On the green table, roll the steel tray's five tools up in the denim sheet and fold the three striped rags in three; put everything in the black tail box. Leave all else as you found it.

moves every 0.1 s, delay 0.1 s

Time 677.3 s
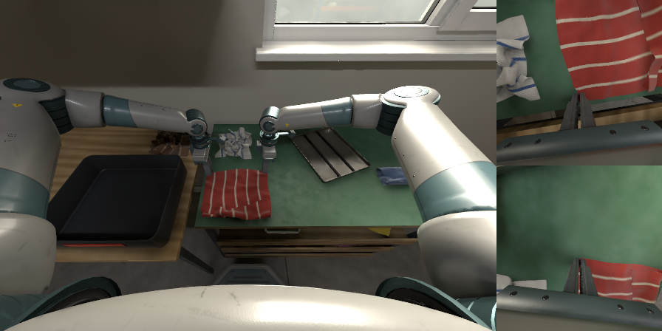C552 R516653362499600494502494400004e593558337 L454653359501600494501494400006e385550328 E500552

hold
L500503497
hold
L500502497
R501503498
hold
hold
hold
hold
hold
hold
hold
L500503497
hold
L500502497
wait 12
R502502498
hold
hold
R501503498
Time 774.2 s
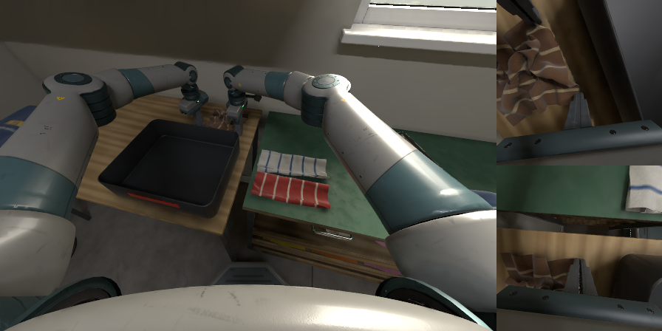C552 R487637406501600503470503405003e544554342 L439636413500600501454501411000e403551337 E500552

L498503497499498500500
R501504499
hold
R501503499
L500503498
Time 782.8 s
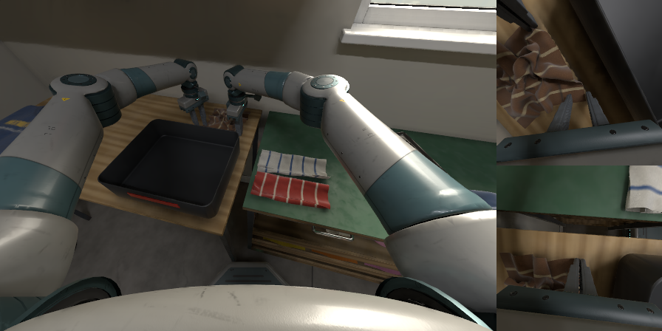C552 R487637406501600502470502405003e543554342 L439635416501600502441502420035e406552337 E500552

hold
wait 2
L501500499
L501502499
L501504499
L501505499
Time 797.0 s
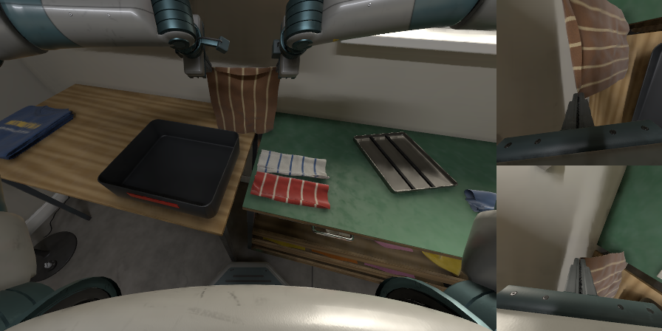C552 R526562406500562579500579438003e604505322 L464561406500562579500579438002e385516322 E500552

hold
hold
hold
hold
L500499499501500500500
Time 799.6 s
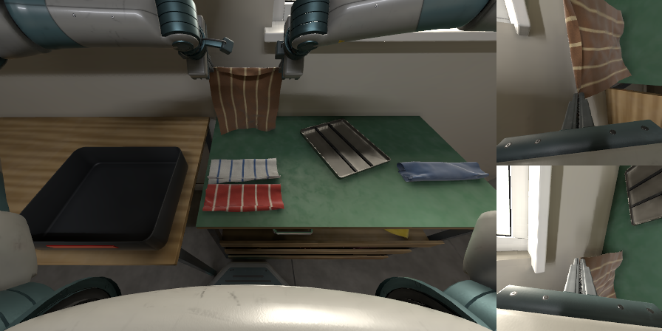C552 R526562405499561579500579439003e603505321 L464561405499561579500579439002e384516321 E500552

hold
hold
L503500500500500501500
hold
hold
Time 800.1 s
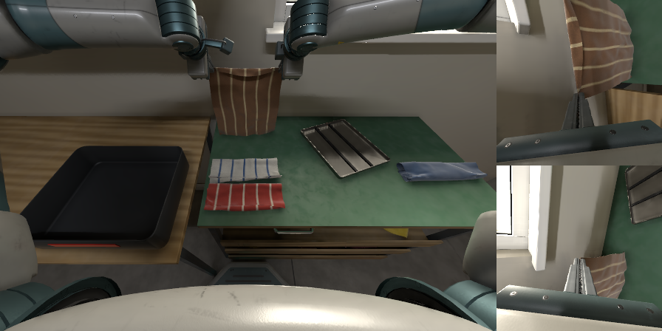C552 R527562405500561579500579439003e605505322 L465562405500561579500579439002e385516322 E500552

hold
hold
hold
R501499499
hold
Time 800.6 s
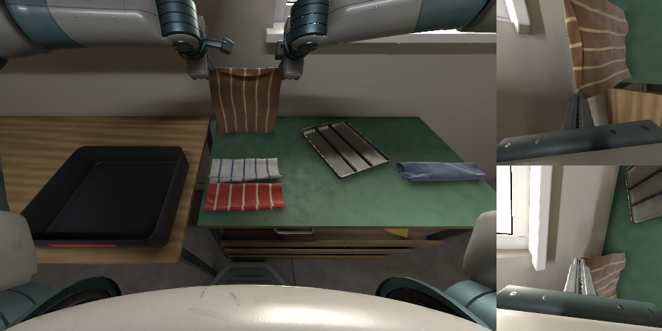C552 R527562405500561579500579439003e605505322 L465561405500561579500579439002e385516322 E500552

hold
hold
hold
hold
R500499499
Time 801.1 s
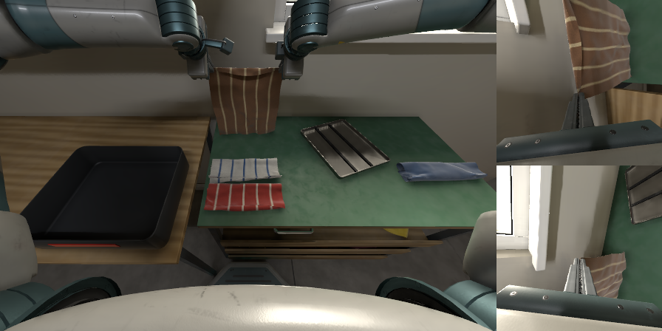C552 R527562405500561579500579439003e605505322 L465561405500561579500579439002e385516322 E500552

hold
hold
hold
hold
R500498507 L500498507
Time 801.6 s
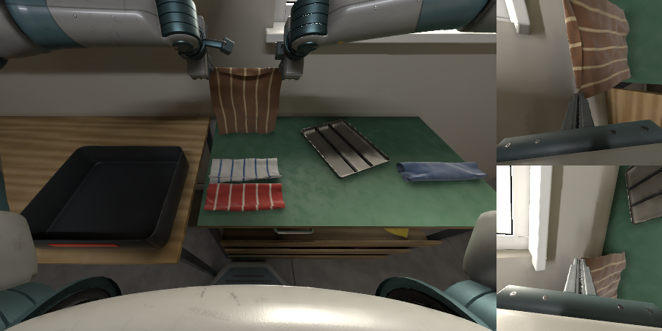C552 R527562405500561579500579439003e605505322 L465561405500561579500579439002e385516322 E500552

R500498516 L500499515501500500500
R500501525 L500501524500500500500
R500505526498499500500 L500506526499500500500
R500512509494499500500 L499512509494500500500
R500519487490499500500 L500519487490500500500
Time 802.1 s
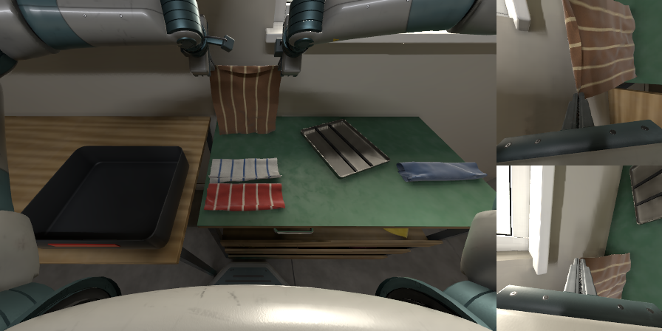C552 R527562412500562579500579438003e603507324 L465562412499562579500579438002e387518324 E500552

R500523469486500500500e501500500 L500523469486500500500
R501525461485500500500e501499499 L499525461484500500500
R501526460483500500500 L499527460483500500500
R501529461482500500500 L500529461482500500500e499502500
R500530462480500500500 L500530463480500500500e500503501
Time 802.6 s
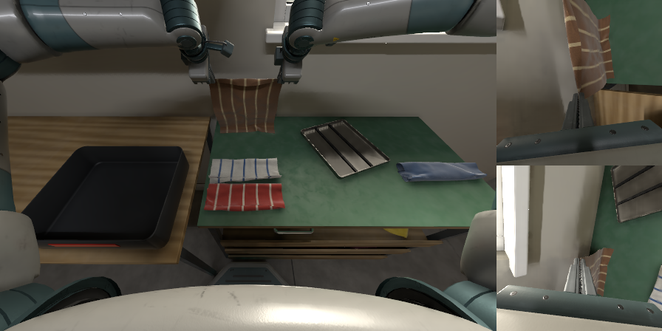C552 R527572403499575567500567425003e604507324 L464572403500575567500567425002e387519324 E500552

R500531463479500500500 L500530463479500500500e503504503
R500531463478500500500 L500531463478500500500
R500532463478500500500 L500532463478500500500
R500532464480500500500 L500532464479500500500
R500533464481500500500 L500532464481500500500
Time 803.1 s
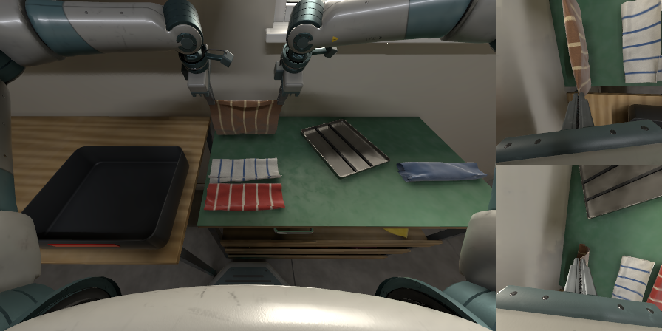C552 R527586387500592540501540408003e604511325 L464586387500592540501540408002e387522325 E500552

R500532465482500500500 L500532464482500500500
R500532466482500500500 L500532465482500500500
R500532466483500500500 L500532466483500500500
R500532466484500500500 L500532467483500500500e504516506
R500532466485500500500 L500532467485500500500
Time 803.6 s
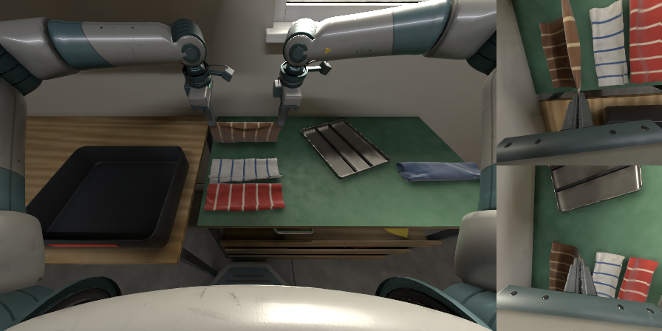C552 R527600373500599516501516401003e604518328 L464600373500599516501516401002e387528327 E500552

R500530467486500500500e497518507 L500530467486500500500
R500528470487500500500e498517506 L500528470488501500500
R500524474489500500500 L500524473489500500500
R500519479491500500500 L500519479492500500500
R500514484494500500500 L500514484493500500500
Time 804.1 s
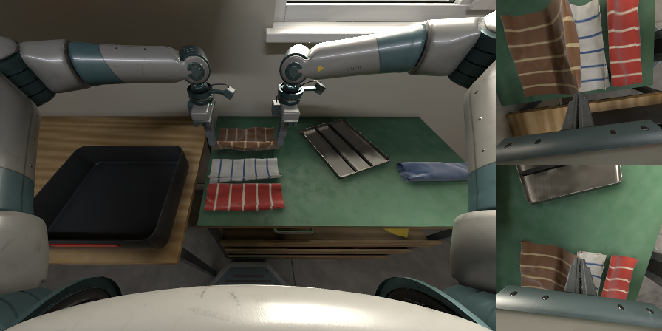C552 R527611362500600499501499400003e603524330 L464611362500600499500499400002e387533328 E500552

R500508489 L500508490
R500504494498500500500
hold
hold
hold
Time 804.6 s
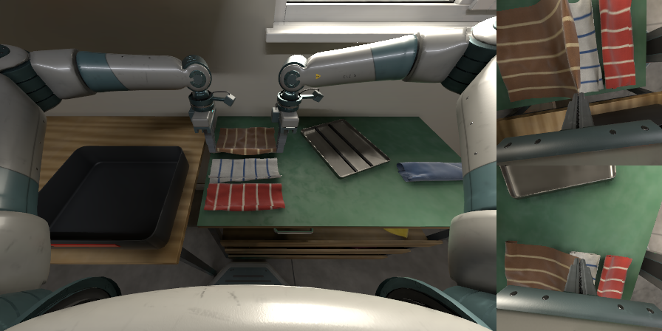C552 R527615358500600493500493400003e603526331 L464614358500600493500493400002e387536328 E500552

hold
hold
hold
R499499500
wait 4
R500493505503500500500 L501493504502500500500
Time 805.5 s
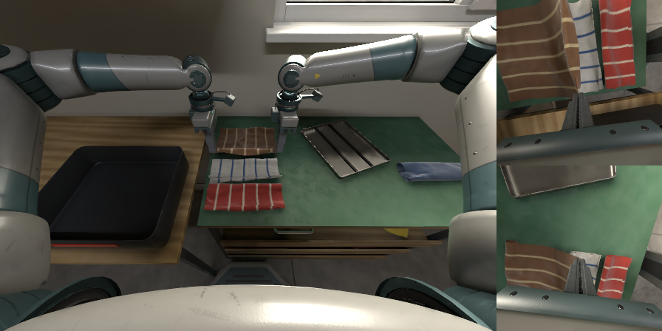C552 R527615358500600493501493400003e603526331 L464614358500600493500493400002e387536328 E500552

R500486511505500500500 L501487511505500500500
R500478520509500500500 L501479520509500500500
R501472526511500500500 L500473527511500500500
R501469531513500500500 L500468532513500500500
R501467533515500500500 L500466533514500500500
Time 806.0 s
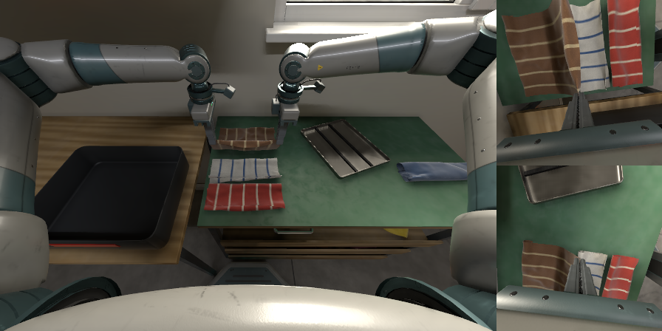C552 R527608365500600503501503400003e603523330 L465608365500600502500502400002e387533328 E500552

R500466533516500500500e498480494 L500466534516500500500e502480497
R500465534518500500500 L500466534518500500500
R500465534519500500500 L500465534520500500500
R500465535520500500500 L500465535521500500500
R500465535521500500500 L500465536521500500500
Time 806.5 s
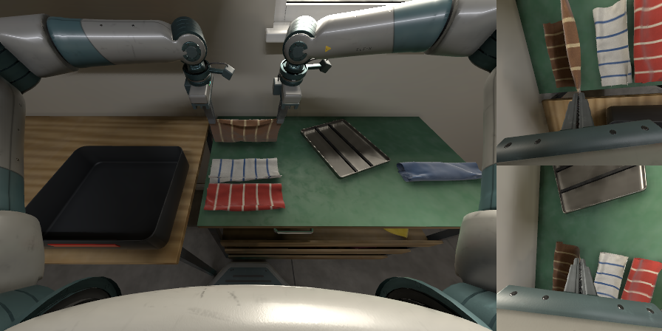C552 R527594379500597526501526403003e603515327 L465594379500597526500526403002e387525326 E500552

R500465536521500500500 L501465536521500500500
R501465536521500500500 L501465536521500500500
R500465537521500500500 L500465536521500500500
R501465537521500500500e498491497 L500466537521500500500e501492498
R500466536521500500500 L500466537521500500500
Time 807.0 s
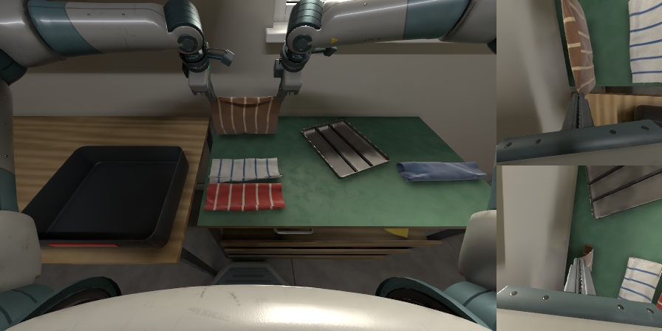C552 R527580395500585552500552415003e604510325 L465581394500585552500552415002e387521325 E500552

R500465536520500500500 L500464536520500500500
R500464535519500500500 L501463536519500500500
R500464535518500500500 L501464535518500500500
R500465536517500500500 L501466536517500500500
R500471537515500500500 L500471537515500500500
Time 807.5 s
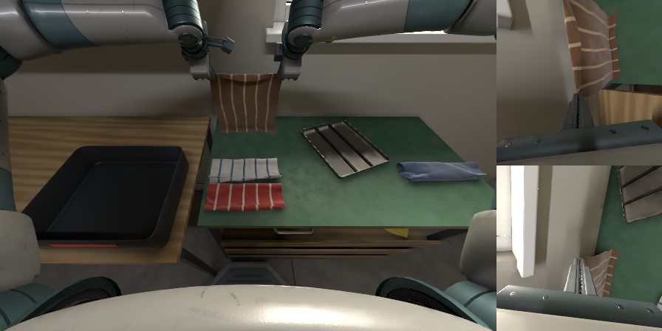C552 R527566410500568573500573432003e603507324 L465567410500569572500572431002e388518324 E500552

R500477538512500500500e490503506 L500477538512500500500e509502506
R500484536509500500500 L499484537509500500500e510502506
R501488533507500500500 L499488533507500500500
R501492527 L500492526505500500500
R501495520503500500500 L500495520504500500500
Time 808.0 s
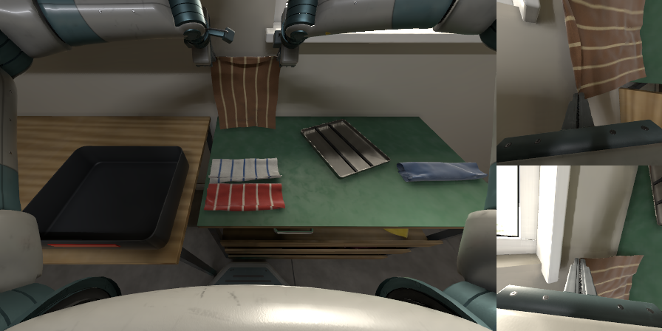C552 R527559425500558582500582442003e600508326 L464559425500558581500581442002e391518326 E500552

R500496512 L500497512
hold
hold
R500499499501500500500
hold
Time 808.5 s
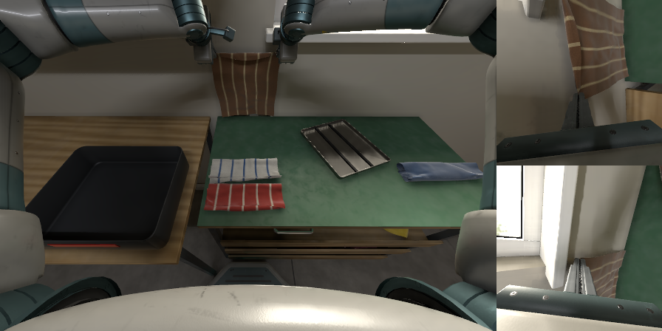C552 R527558429500556583500583444003e598509327 L464558429500556583500583444002e393519327 E500552

hold
hold
hold
hold
hold
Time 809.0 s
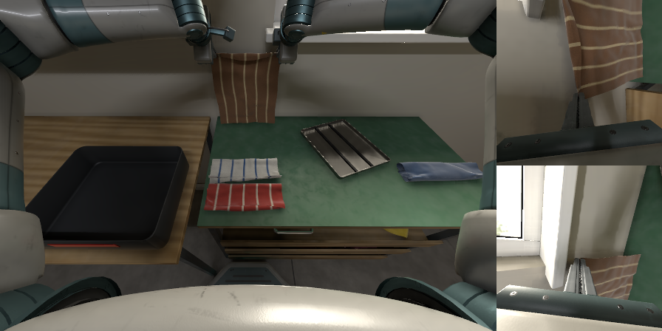C552 R527558429500556583500583444003e598509327 L464558429499556583500583444002e393519327 E500552

hold
hold
hold
hold
hold
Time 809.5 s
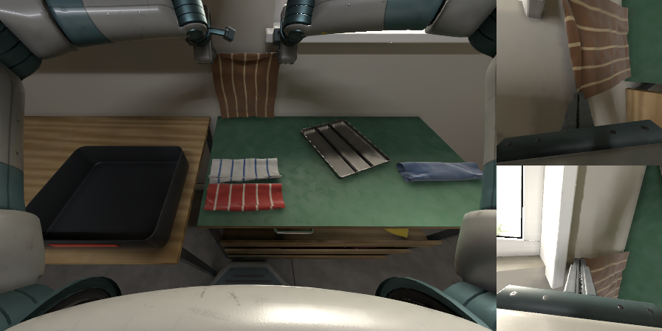C552 R527558429500556583500583444003e598509327 L464558429499556583500583444002e393519327 E500552

hold
hold
hold
hold
hold
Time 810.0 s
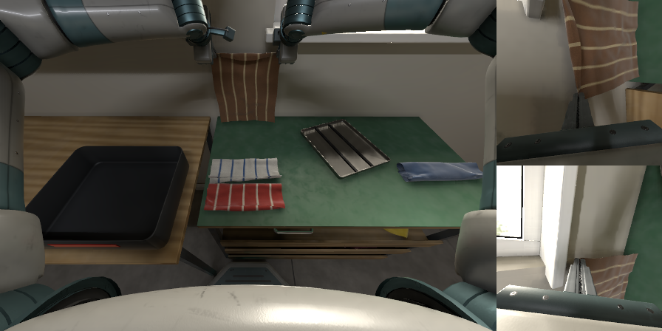C552 R527558429500556583500583444003e598509327 L464558429499556583500583444002e393519327 E500552

hold
hold
hold
hold
hold
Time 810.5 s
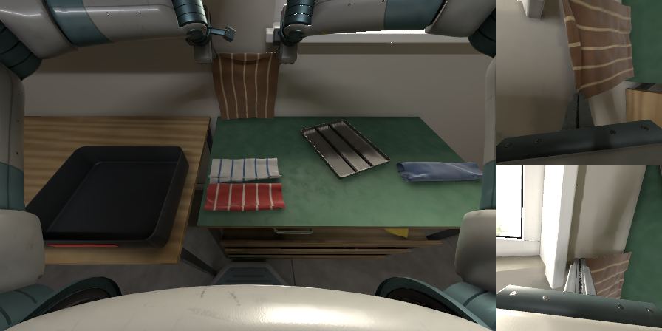C552 R527558429500556583500583444003e598509327 L464558429499556583500583444002e393519327 E500552

hold
hold
hold
hold
hold
